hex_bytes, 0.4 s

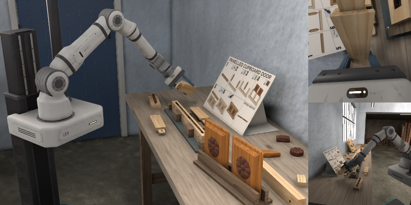R 168 636 2030, 75 65 -13, -66 75 -1, 50. Base. Camera 739, -1 33 94, 100 2 0

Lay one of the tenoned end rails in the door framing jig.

8FC7F375B8A47D348BA30800800800
